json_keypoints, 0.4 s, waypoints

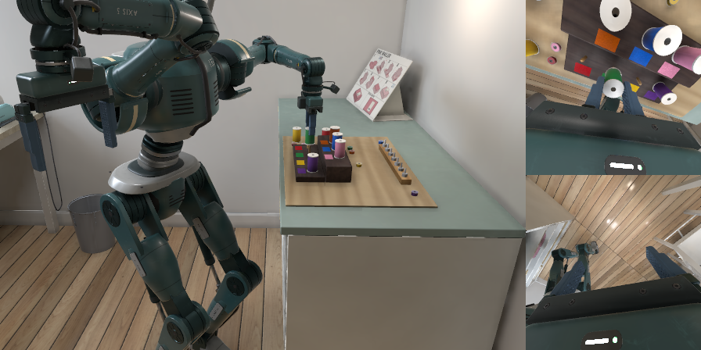R 340 -486 338, 0 0 -100, 0 -100 0, 110. L 238 409 117, 0 -1 -100, 70 -72 0, 32. Base. Camera 934 -822 568, -54 74 -40, 81 59 0
{"right": {"points": [339.9, -485.9, 458.0, 339.8, -420.9, 338.0, 339.9, -550.9, 338.0]}, "left": {"points": [237.8, 410.2, 237.5, 256.0, 390.9, 117.6, 219.6, 428.1, 117.4]}, "base": [0.0, 0.0, 0.000]}

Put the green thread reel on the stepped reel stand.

{"right": {"points": [340.0, -485.8, 458.1, 339.9, -420.8, 338.1, 340.0, -550.8, 338.1]}, "left": {"points": [237.5, 410.8, 213.7, 253.9, 393.6, 93.9, 221.6, 426.6, 93.6]}, "base": [-0.1, 0.2, 0.000]}
